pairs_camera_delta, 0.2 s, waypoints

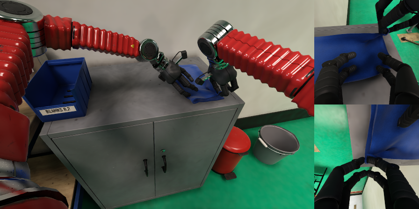R 259 -57 582, 43 49 76, -34 -69 64, 1, tips 18 -10 145, 18 8 145, -18 5 144, -18 -5 144. L 137 -76 633, 75 46 48, 7 66 -75, 50, tips 18 34 147, 18 -33 147, -18 -33 146, -18 33 147. Camera 1294, 0 -75 -66

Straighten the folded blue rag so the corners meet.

R: position x=+0 y=+0 z=+0 rotation rx=-0.1 ry=+0.0 rz=+0.0 grip=+20 thumb thumb_x=+0 thumb_y=-10 thumb_z=+1 index index_x=+0 index_y=+12 index_z=+2 middle middle_x=+0 middle_y=+14 middle_z=+3 ring ring_x=+0 ring_y=-14 ring_z=+3 | L: position x=+0 y=+0 z=+1 grip=+1 thumb thumb_x=+0 thumb_y=+0 thumb_z=+0 index index_x=+0 index_y=-1 index_z=+0 middle middle_x=+0 middle_y=-1 middle_z=+1 ring ring_x=+0 ring_y=+0 ring_z=+0
